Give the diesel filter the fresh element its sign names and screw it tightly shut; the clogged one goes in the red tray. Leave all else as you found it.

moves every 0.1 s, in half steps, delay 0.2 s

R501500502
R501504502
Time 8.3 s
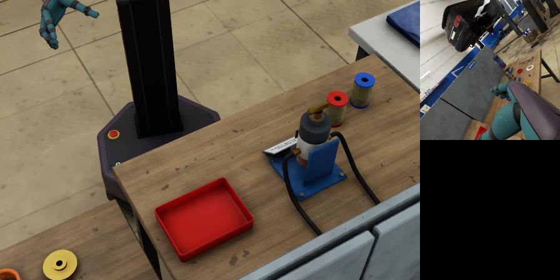C550 R411721523568513428427504432096t515488623i521606624m504606625r487607622l472604602e382631572

R501514502e500514500
R501530502e500530500
R501546502e500548500
R501562502e493564497
R501564502e493568497
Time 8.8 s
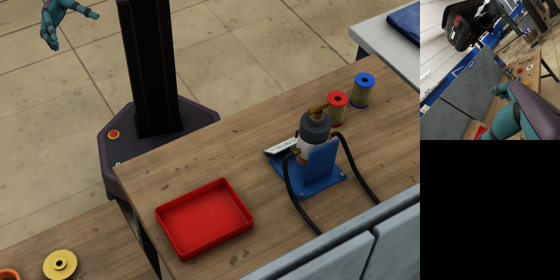C550 R411723523568513428427504432096t515488623i521606624m504606625r487607622l472604602e382633572

R501566502e492568496
R501556502e499558498
R501554502e500554500
R500552500e503552500
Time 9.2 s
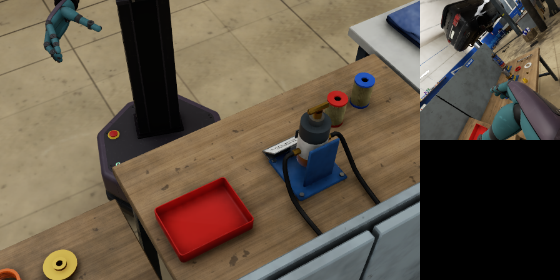C550 R411733523568513428427504432096t515488623i521606624m504606625r487607622l472604602e381643572

R501554502e500554500
R500552500e503554500
R501554502e501554502
R501554502e503554500
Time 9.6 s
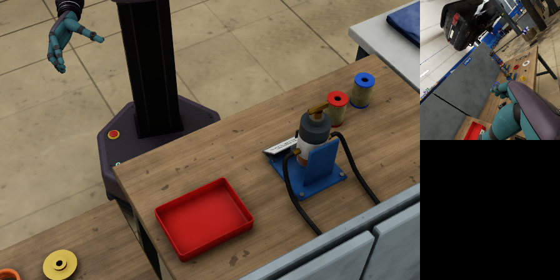C550 R411742523568513428427504432096t515488623i521606624m504606625r487607622l472604602e381652572

R503550500e505550504
R503538500e511538505
R501522502
R501510502
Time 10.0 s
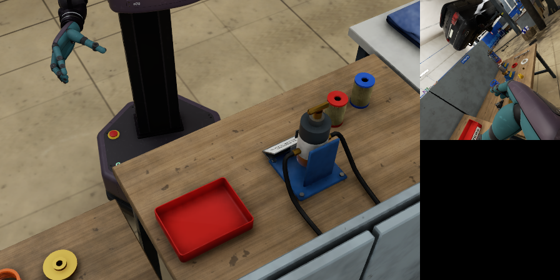C550 R411751523568513428427504432096t515488623i521606624m504606625r487607622l472604602e381660572

hold
hold
hold
hold
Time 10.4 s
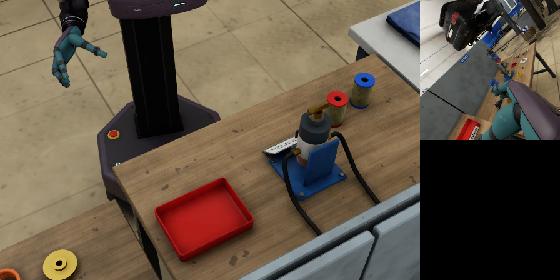C550 R411753523568513428427504432096t515488623i521606624m504606625r487607622l472604602e382663572

hold
Rr500499500
Ri501500500m501500500r500480501l501492504
Ri502500500m502500500r501448487l503463506
Rr502437457l507439486
Ri502500500r502457447l506445457
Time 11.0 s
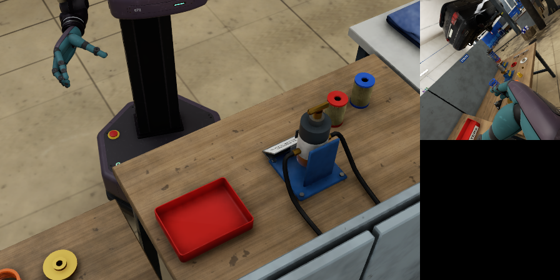C550 R411753523568513428427504432096t515488623i522605624m504606625r487595623l472600605e382663572

Rr502485460l505473453
Rr501498486
Rr500500498l500501491
R503498500r500500498
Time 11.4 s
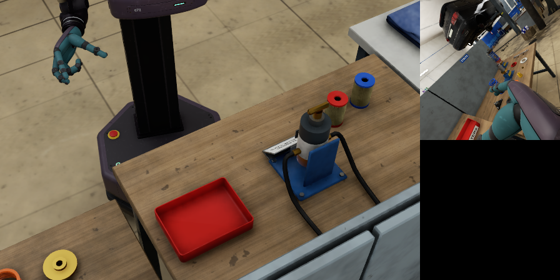C550 R411753523568513428427504432096t515488623i524605624m506606625r490540572l479538570e382663572

R513496494504498502500r500500498l500500498
R526492484508496504500t500501500i500498501r500500497l500500499
R552486466513492508500t500506502i500496502m500497501r500500497l500500499
R576480448520488511500t500503501i500497501m500496500r500500498
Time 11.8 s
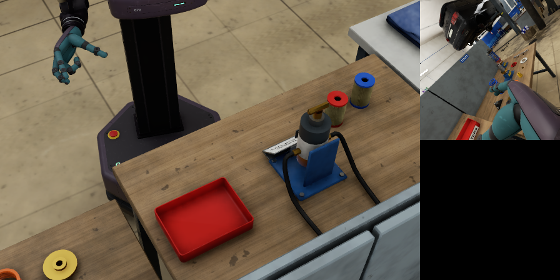C550 R412753523568513428427504432096t515488623i524605624m506606625r490540568l479539560e382663572

R600474437525484514500
R612470430529482516500t500501500i500500499m500497499
R619466433529482516500t500510502i500499500m500498500
R623464435528480519500t500503500i500500499m500498500
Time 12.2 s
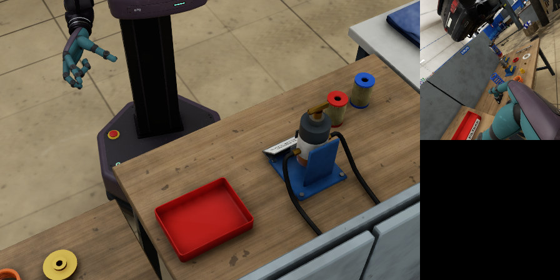C550 R422751516571523434431508428096t515491624i524600626m506603626r490540566l479539559e394654569

R624462439527480520500t500509502i500501500m500495501r500501499
R624460444525478521500t500520502i500495501m500488500r500500497l500500498
R627458447523478523500t500499499i500503498m501498500r500500501l501500500
R628458449522478524500t500495498m501500499r500500501l500500501
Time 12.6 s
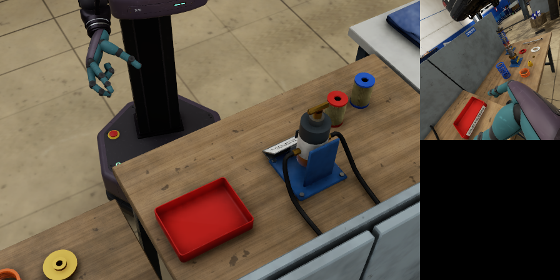C550 R441747505575540447438513422086t515497625i523596627m506600625r490540566l479539559e417640573

R630458452520476525500i500504498
R630460455519476526500t500501500i500501500m500496500
R631460456515476528500t501520501i500491502m499488500r500500498l500501498
R630464459515476531500t500502500i500496500m500498501r500500501l501500500
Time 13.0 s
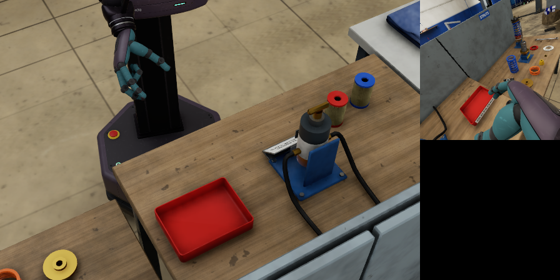C550 R461741497574555462446516417083t515499625i523598626m507596625r490540566l479539560e432633582

R627468464512476531500i500499499m500502500r500500501
R620472469510478532500i500502499m500505500r500500501
R615476472509478530500t500497499i500498499m500500499
R615480475508480531500t500508500i500497500m500494499r500500499l500500499
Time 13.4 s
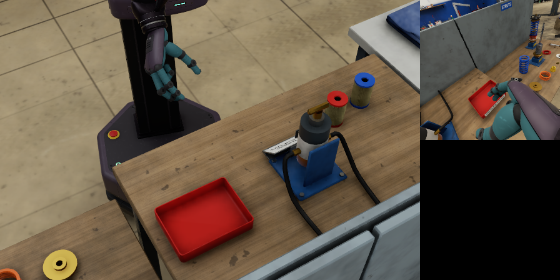C550 R482736490568569477455515412072t515505625i523593626m506591626r490540566l479539559e439632583

R619482474506480533500t500503500i500496500m500497500r499500500l499500500e577514477
R626488474503478539500t500511500i500495500m500494500r500500499l500500499e580520468
R634492471503478542500t501520498i500488500m500489499r500500497l500500497
R640498472502478548500t500504500i500498500m500497500r501500500l501500500
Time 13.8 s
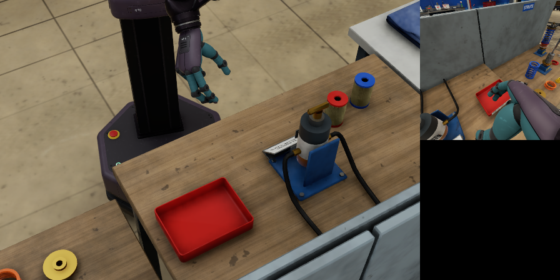C550 R500733486557581489463513408069t515507625i523591626m506589625r490540566l479539559e451633581

R642504473502478548500t500494500i501500500m500502501r500500501
R642510475501480550500i500503500m500505501l500500502
R640516477501480550500t500495500i500499500m500501500
R631520478500482549500
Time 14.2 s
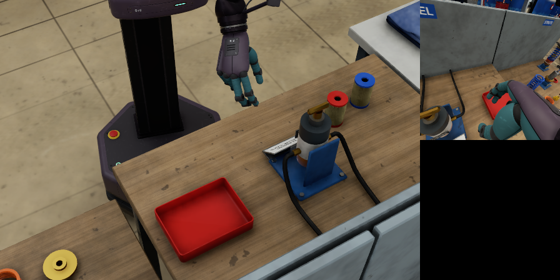C550 R521733481536593496473507404056t515514625i524585626m506584625r491540565l479539559e465638573

R619522482500484542500t500501500i500501500
R591518487499488533500t500507500i500498500m500497500r500500499l500500499
R563512492499492523500t500501500i500499500m500499500r500500501l501500500
Rt500499500
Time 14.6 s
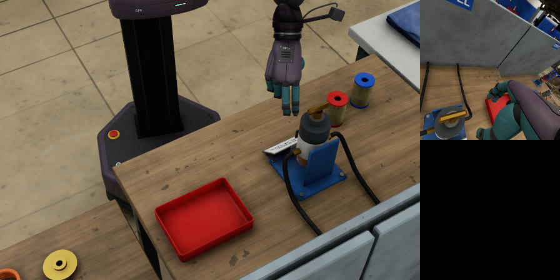C550 R542737477510599500482502402061t515509625i524585626m506585625r490540566l478539560e482650564

R512500499r500500501
hold
hold
hold
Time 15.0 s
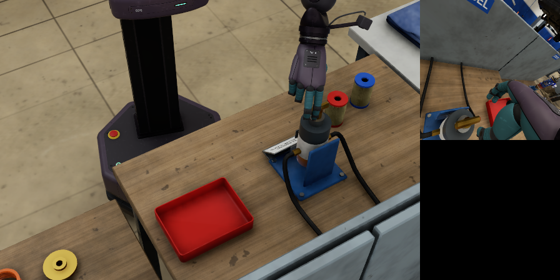C550 R550738476500600500485500401059t515510625i524584626m506584625r490540566l479539560e489657561

hold
hold
R497496502
R495496503
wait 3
R497508502
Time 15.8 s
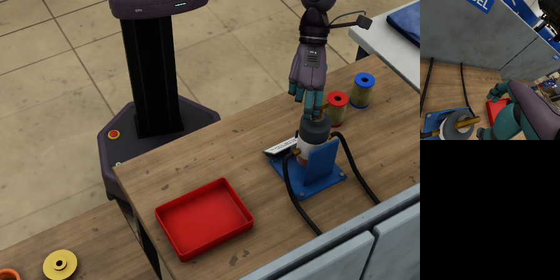C550 R550738476500600500485500401060t515510625i524584626m506584625r490540566l479539560e489657561

R498518501
R498534501
R497544500
R497546500
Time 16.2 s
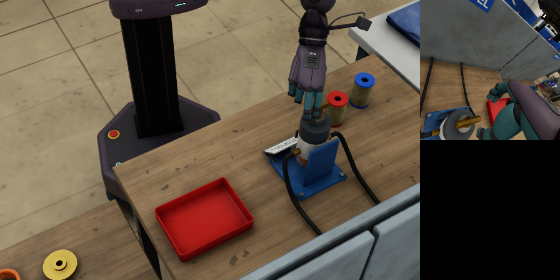C550 R550740476500600500485500401060t515510625i524584626m506584625r490540566l479539560e490657561

R496542501
R491526491500498500500
R488512479
R492502464
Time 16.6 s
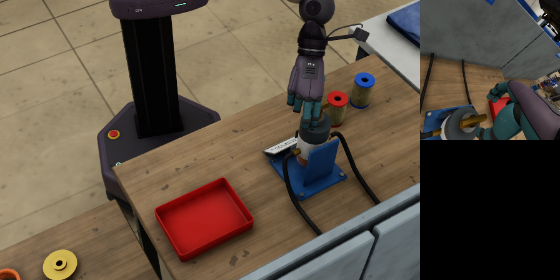C550 R550747475500600500485500401060t515510625i524584626m506584625r490540566l479539560e491660560

R502500454500500500500
R522498455
R538498463t501503500
R550498487t502505500
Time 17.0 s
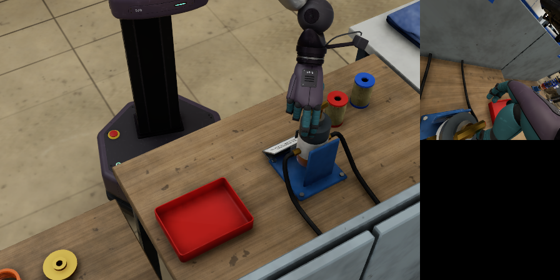C550 R549748470500600500486500401064t514506624i524584626m506584625r490540566l479539560e492662557

R553496509t504505500
R544496535t506503500
R530498552t506500500
R501498560t505497500
